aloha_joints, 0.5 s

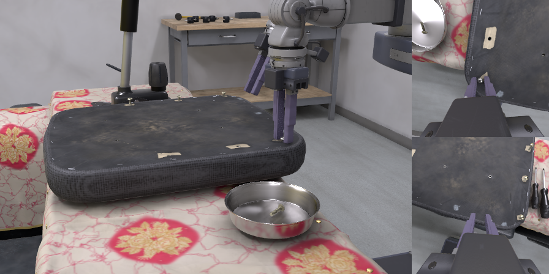R joints -12 21 25 0 -62 0, 596 -54 112, 46 10 -88, 21 -98 0, 22. L joints 5 95 95 0 -90 12, 638 227 84, 0 1 -100, 31 -95 0, 18. Torso joints 693. Camera 1019 1029 378, -25 -91 -32, -96 27 -1
[0.095, 0.095, 0.095, -0.005, -1.567, 0.217, 0.22, -0.208, 0.021, 0.025, 0.002, -1.080, -0.003, 0.28, 0.693]

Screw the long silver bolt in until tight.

[0.097, 0.095, 0.095, -0.002, -1.568, 1.351, 0.22, -0.208, 0.021, 0.025, 0.002, -1.079, -0.003, 0.28, 0.693]
